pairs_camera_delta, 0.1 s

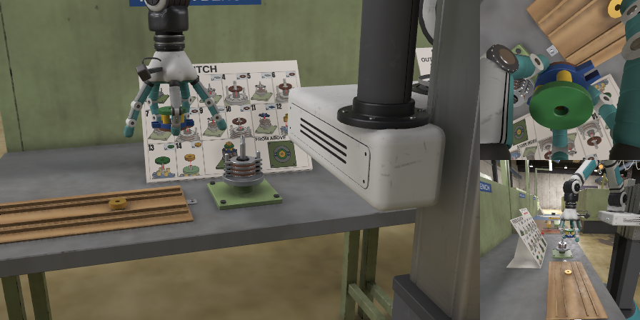R -135 -71 982, 1 95 30, -24 -29 93, 49, tips 0 -32 146, 90 -29 145, 20 27 146, -19 26 146, -94 -30 144. Base. Camera 406, -1 -95 -30

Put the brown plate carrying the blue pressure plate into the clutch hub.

position x=+51 y=-9 z=+19 rotation rx=+0.0 ry=+0.3 rz=-0.2 grip=-15 thumb thumb_x=+0 thumb_y=+28 thumb_z=-16 index index_x=+0 index_y=+0 index_z=+0 middle middle_x=-15 middle_y=-22 middle_z=-13 ring ring_x=+16 ring_y=-21 ring_z=-13 little little_x=+0 little_y=+0 little_z=+0
